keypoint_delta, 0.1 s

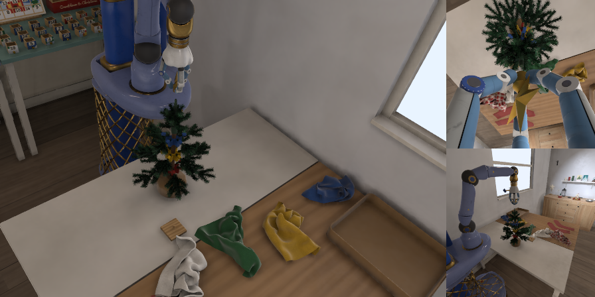R -60 715 1028, -1 100 1, 99 1 -17, 16, tips 0 -14 146, 12 9 146, -16 9 146. Base. Camera 1211, 9 68 72, 99 -13 0

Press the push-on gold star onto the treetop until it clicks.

R500501500515501497485500502t500508497i487495494m512494494
